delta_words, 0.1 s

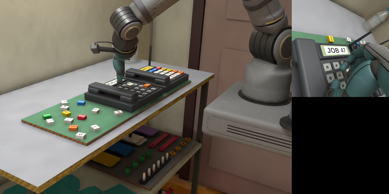R -66 319 940, 0 100 0, -10 0 99, 11, tips 14 23 90, 14 56 91, 6 37 62. Base. Camera 1094, 1 36 93, 100 -4 0

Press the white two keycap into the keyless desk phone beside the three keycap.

R left 19 down 1 near 33 ccw 22 open 1t500500500i500500500m500500500 B500500500
